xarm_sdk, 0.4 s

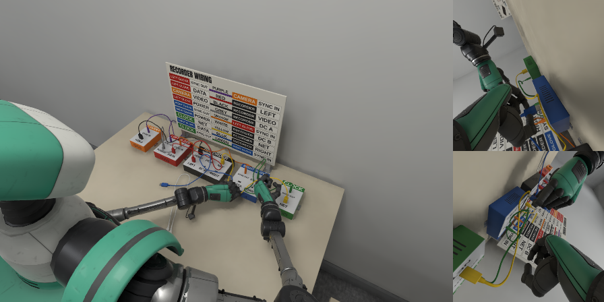R 598 -258 142, 99 -13 -8, 13 99 0, 0, tips 18 36 106, 19 58 107, 6 44 74, -10 40 66, -21 39 60. L 551 -110 76, 97 -1 -24, 0 100 -5, 5, tips 18 -32 107, 18 -59 108, 7 -45 63, -10 -44 56, -22 -42 51. Base. Camera -26 -421 917, 61 36 -70, 50 -87 -1
right.set_servo_cartesian([598.2, -258.1, 142.4, -179.4, 85.7, 173.1])
right.set_gripper_position(0)
right.move_thumb(17.5, 36.2, 106.2)
right.move_index(18.6, 58.2, 107.4)
right.move_middle(6.4, 43.5, 74.2)
right.move_ring(-9.7, 40.4, 66.2)
right.move_little(-21.2, 39.0, 59.6)
left.set_servo_cartesian([551.5, -110.3, 76.5, -167.2, 76.0, -167.6])
left.set_gripper_position(43)
left.move_thumb(17.8, -32.2, 106.9)
left.move_index(18.1, -59.4, 108.3)
left.move_middle(6.5, -44.8, 62.7)
left.move_ring(-10.4, -43.6, 55.7)
left.move_little(-21.9, -41.9, 50.9)
base.move(0.0, 0.0, 0.0)

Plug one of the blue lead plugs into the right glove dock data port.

right.set_servo_cartesian([598.3, -258.1, 142.3, -179.5, 85.7, 172.9])
right.move_thumb(17.6, 36.2, 106.2)
right.move_index(18.8, 57.7, 108.0)
right.move_middle(6.3, 43.5, 74.2)
right.move_ring(-9.7, 40.4, 65.4)
right.move_little(-21.0, 39.1, 59.7)
left.set_servo_cartesian([596.7, -113.8, 125.0, -167.4, 76.0, -167.9])
left.set_gripper_position(0)
left.move_thumb(18.6, -41.3, 102.3)
left.move_index(19.9, -49.3, 103.5)
left.move_middle(6.5, -44.6, 63.1)
left.move_ring(-10.5, -43.7, 55.3)
left.move_little(-21.9, -41.8, 50.6)
